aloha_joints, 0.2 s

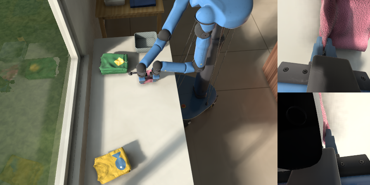R joints -45 45 36 -7 -88 -134, 496 164 27, 0 -18 -98, 0 98 -18, 12. L joints -3 -9 114 10 -99 5, 390 159 23, 8 -18 -98, -1 -98 17, 10. Torso joints 678. Base. Camera 604 1397 1676, -3 -56 -83, -99 13 -5
[-0.061, -0.166, 1.989, 0.173, -1.730, 0.089, 0.10, -0.787, 0.787, 0.629, -0.121, -1.544, -2.346, 0.12, 0.678, 0.000, 0.000, 0.000]

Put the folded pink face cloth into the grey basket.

[-0.062, -0.164, 1.975, 0.173, -1.728, 0.090, 0.06, -0.786, 0.795, 0.601, -0.124, -1.524, -2.344, 0.07, 0.684, 0.000, 0.000, 0.000]
